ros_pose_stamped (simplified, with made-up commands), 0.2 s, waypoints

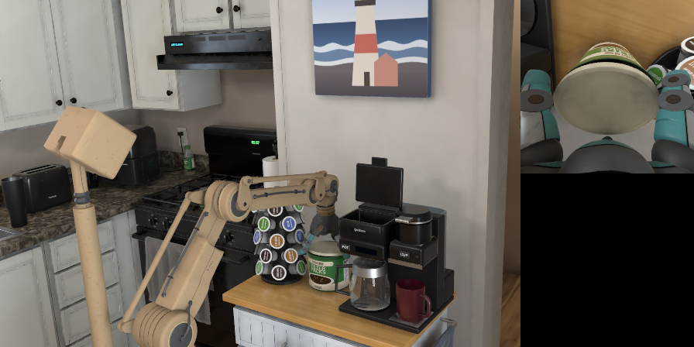R 724 -41 1012, 6 1 -100, 28 96 3, 133, tips 0 -86 116, 74 43 117, -74 43 116. Camera -832 -1015 1737, 76 60 -25, 61 -79 -6
pose: {position: {x: 0.7240, y: -0.0408, z: 1.0123}, orientation: {x: 0.140, y: 0.990, z: 0.009, w: 0.030}}
gripper: {position: 0.1328}
thumb: {thumb_x: 0.0000, thumb_y: -0.0859, thumb_z: 0.1164}
index: {index_x: 0.0745, index_y: 0.0430, index_z: 0.1166}
middle: {middle_x: -0.0740, middle_y: 0.0427, middle_z: 0.1165}

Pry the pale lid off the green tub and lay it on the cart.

pose: {position: {x: 0.7271, y: -0.0394, z: 1.0109}, orientation: {x: 0.140, y: 0.990, z: 0.001, w: 0.000}}
thumb: {thumb_x: 0.0000, thumb_y: -0.0864, thumb_z: 0.1161}
index: {index_x: 0.0743, index_y: 0.0431, index_z: 0.1168}
middle: {middle_x: -0.0743, middle_y: 0.0425, middle_z: 0.1164}
